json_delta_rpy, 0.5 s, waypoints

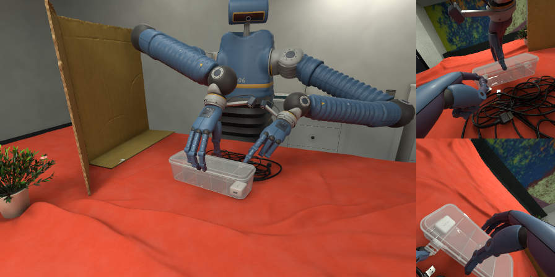R 814 147 79, 0 0 -100, 99 -13 0, 78, tips 15 -7 142, 23 86 142, 6 87 142, -10 84 136. L 680 238 41, 21 -47 -86, -98 -9 -19, 0, tips 35 -90 107, 30 -118 142, 6 -31 68, -9 -29 62. Camera 1366 405 357, -85 -41 -33, -42 91 -3

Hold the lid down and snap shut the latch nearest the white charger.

{"right": {"position": {"x": -1.6, "y": 0.4, "z": -7.8}, "rotation": {"roll": 0.2, "pitch": 0.2, "yaw": 0.0}, "grip": 0.55, "thumb": {"thumb_x": 2.0, "thumb_y": 14.1, "thumb_z": 4.0}, "index": {"index_x": -0.2, "index_y": -6.1, "index_z": -0.1}, "middle": {"middle_x": -0.1, "middle_y": -4.9, "middle_z": -0.7}, "ring": {"ring_x": -0.1, "ring_y": -0.7, "ring_z": 1.0}}, "left": {"position": {"x": 20.4, "y": -2.3, "z": -7.3}, "thumb": {"thumb_x": 0.6, "thumb_y": 0.1, "thumb_z": 0.2}, "index": {"index_x": -0.4, "index_y": 0.1, "index_z": 0.0}, "middle": {"middle_x": 0.0, "middle_y": 0.0, "middle_z": -0.1}, "ring": {"ring_x": 0.0, "ring_y": 0.0, "ring_z": -0.1}}}
